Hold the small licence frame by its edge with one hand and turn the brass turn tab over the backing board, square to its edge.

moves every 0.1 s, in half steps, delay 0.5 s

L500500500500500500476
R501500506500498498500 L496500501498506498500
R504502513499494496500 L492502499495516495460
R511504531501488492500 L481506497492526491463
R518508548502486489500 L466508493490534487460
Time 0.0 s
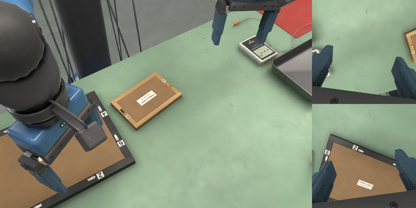C554 R471603297512599493455499411094e429566370 L547603369497599488401496488094e514571443

R521512555500484488500 L460512492490540486468
R522514557500484488500 L461516494490540486460
R522516557500484488500 L463518494490540486500
R521518555500482488500 L465520494490540486500
R521520555500482486500 L465522494489540484500
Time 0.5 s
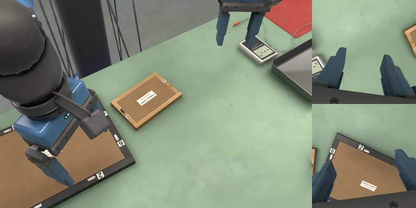C554 R473604304517598495462502407094e428568375 L543604368501599483400502507041e510572447

R523522555500484486500 L465522494489540484500
R521524553498484488500 L465524494489540484500
R519526552498484488500 L466526493491538481500
R521528551498484486500 L468526493491538481500
R520528549498484486500 L470528493491540481500
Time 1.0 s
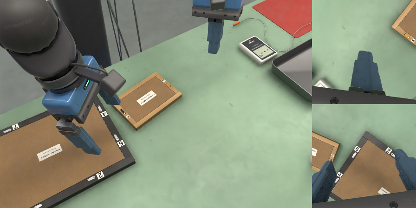C554 R479609319530595498478505402094e422572388 L532610366507596472412519544000e505574456

R518532550498486486500 L471530495491538479500
R518534548498486486500 L473532494491538479500
R517534544496484487500 L475530494491538479500
R514530536496486487500 L479526495492536479500
R510524527498490488500 L486520498493528483500
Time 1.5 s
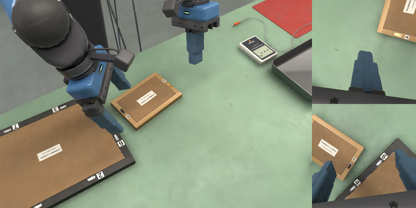C554 R485617334541591501494504400094e417574399 L523617364511591460440538570000e502575465

R507516517499492492500 L491514497496518488500
R503508508 L496506499497510494500
L498502500
hold
hold
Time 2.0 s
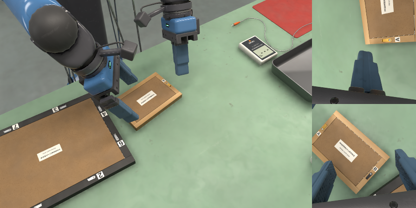C554 R489625345552585505508501400094e411575406 L517625363513585449475552581000e501574472

R501518508 L502512500
R503534516 L502524500
R502530512498498498500 L502528500
R501522504 L500528500
R500518500500500500500 L498522500
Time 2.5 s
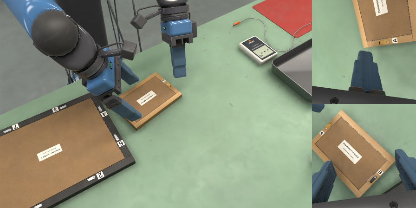C554 R490627346553585505509500400094e411575407 L516626362513584447480554582000e501574473

R498514500 L496514501502500500500
R498510500 L493506497
L491502493
L490500491500512500500
L492500489500524500500
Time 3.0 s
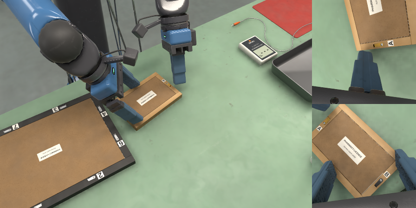C554 R490634348553584505510500401094e410575408 L516633362513584448480554582000e501574472

L490500491500528502500
L489500492500528500500
L489500494500528500500
L489500496500528500500
L489500496500528500500
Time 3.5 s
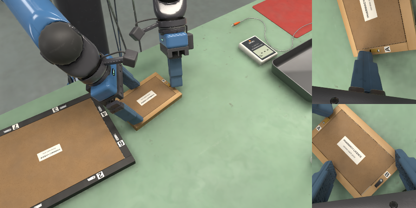C554 R490634348554584506510500401094e411575408 L514634361508585447488553584000e501575471

L489500498500526502500
L492500499500522502500
L494500499500518500500
L496500499500512500500
L498500498500506500500
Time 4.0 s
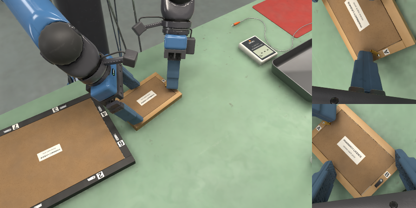C554 R490634348554584506510500401094e411575407 L511634360493585447511553584000e501575469

L502498498
L504496497500502500500
L504486499
L501472504
L491452518
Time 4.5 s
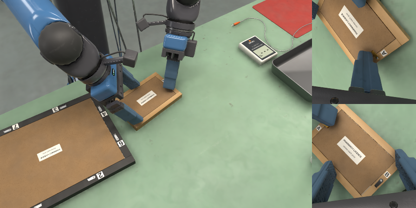C554 R490634348554584506510500401094e411575407 L510634360485584448523554581000e501575467

L479436532500500500540
L470434541500500500540
L467438544500500500540
L473454535500500500540
L483472521500500500540
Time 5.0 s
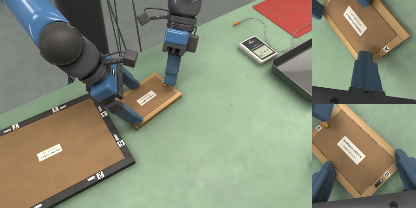C554 R490634348554584506510500401094e410575408 L509627361485584448523554581000e501575470

L493488509502500502540
L498496500502500502540
L500500498500500500540
L500502498500500500540
L500502500500500500527
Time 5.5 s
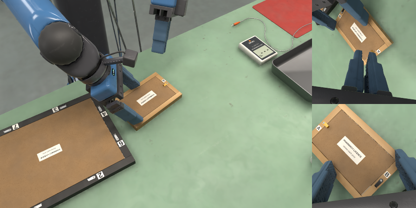C554 R490634348554584506510500401094e411575407 L502613372485584448523554581024e500573480

hold
L502500498
hold
hold
hold
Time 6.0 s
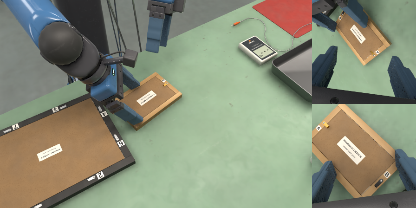C554 R490634348554584506510500401094e411575407 L502612372485584449523554581094e500573481

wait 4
R498498500
R494482499
R485450496 L500500498
R471428499
R459426499
R453432496
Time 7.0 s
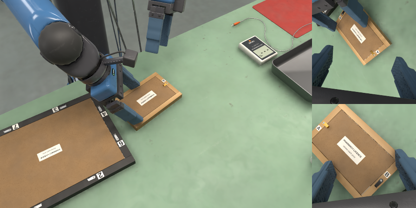C554 R490634348553584506510500401094e410575408 L502612372485584449523554581094e500573480

R461450496
R473470496
R488486498
hold
hold
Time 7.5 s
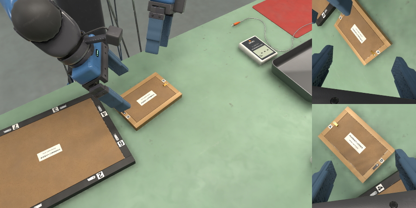C554 R481616347553584505510499401094e408574412 L502612372485584449523554581094e500573480

hold
hold
hold
hold
hold
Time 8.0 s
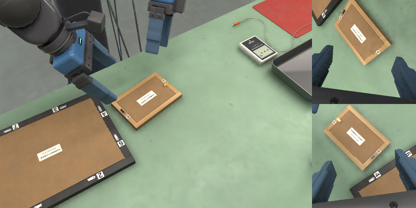C554 R478612347553585505510500401094e408574413 L502612372485584449523554581094e500573480

hold
hold
hold
hold
hold
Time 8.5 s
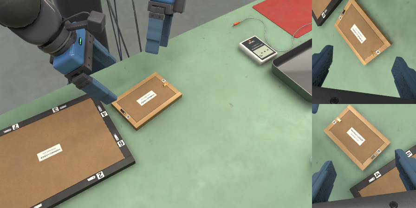C554 R478612347553585505510500401094e408574413 L502612372485584449523554581094e500573480

hold
hold
hold
hold
hold
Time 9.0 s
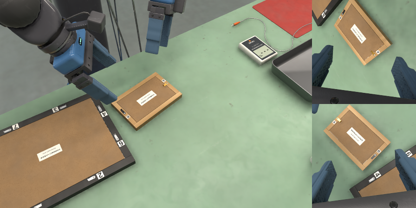C554 R478612347553585505510500401094e408574413 L502612372485584449523554581094e500573480

done
